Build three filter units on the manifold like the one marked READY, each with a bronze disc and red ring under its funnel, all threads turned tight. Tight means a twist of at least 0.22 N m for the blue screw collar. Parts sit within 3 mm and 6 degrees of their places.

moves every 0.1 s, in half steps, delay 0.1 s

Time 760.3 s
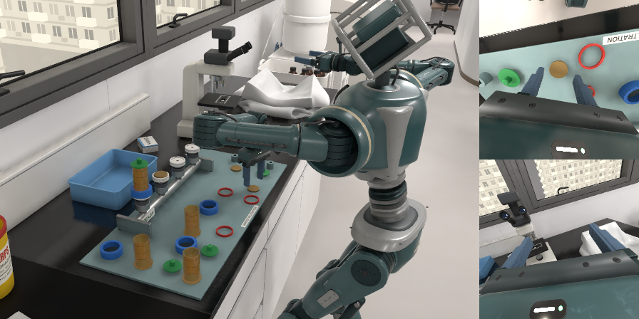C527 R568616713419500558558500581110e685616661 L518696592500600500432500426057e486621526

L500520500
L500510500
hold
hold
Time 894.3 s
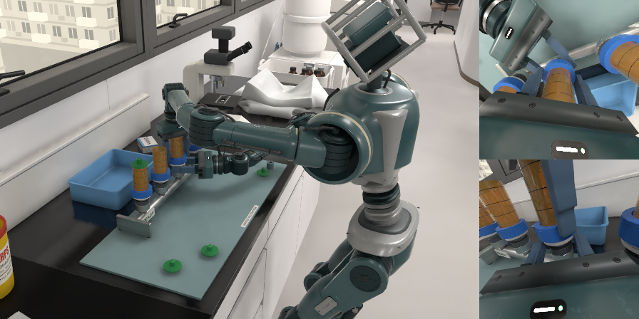C527 R452678590400500492492500600049e564664640 L456672589499600500419500442068e484615519

hold
L500502500500494500500
L500502500500472500500
L500502500499446497500
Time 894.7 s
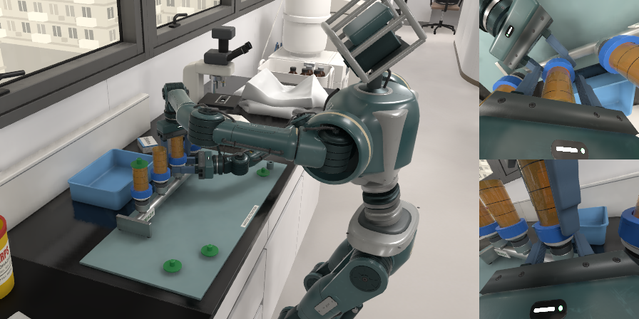C527 R452678590400500492492500600049e564664640 L456672589499600500421500438069e484615519

L500500500499420497500
L500500500498400499500
L502500501500392500500
L502500501500390500500
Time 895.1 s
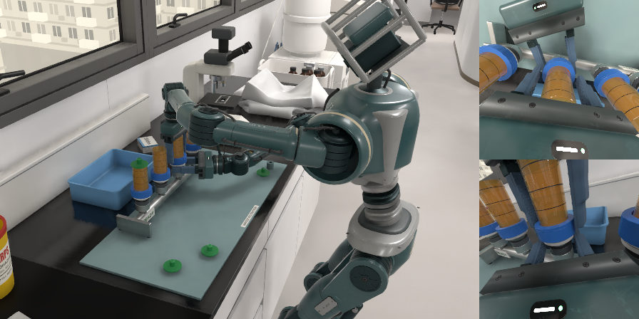C527 R452678590400500492492500600049e564664640 L456672589499600500482500402069e485615519

L501500498501390498500e500490500
L500500500501392498500
L498500499501392498500
L500500500499390497500
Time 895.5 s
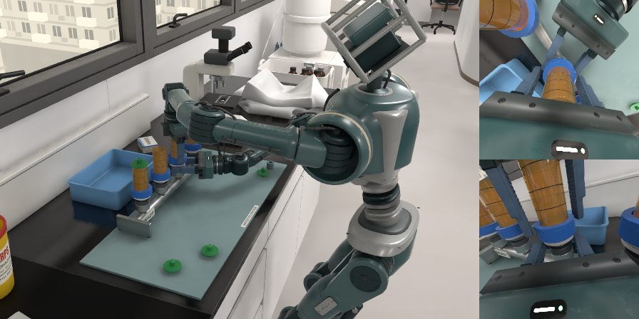C527 R452678590400500492492500600049e564664640 L456672589499600500550500413069e485614519

L500500500498390499500
L500500500498390499500
L500500500500390500500
L500500500500392500500
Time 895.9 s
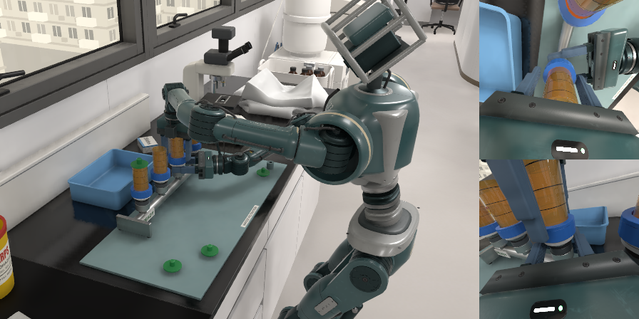C527 R452678590400500492492500600049e564664640 L456672589500600500597500476069e485613520

L500500500501392498500
L500500500501390498500e501488503
L501500498498390499500
L501500498498392499500
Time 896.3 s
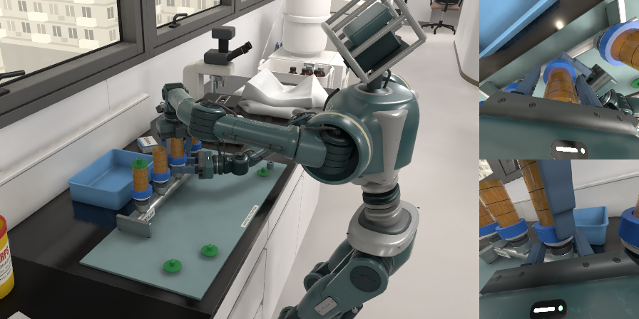C527 R452678590400500492492500600049e564664640 L456672589500600500579501562069e485611520

L500500500501390498500
L500500500501390498500
L500500500498392499500
L500500500498392499500
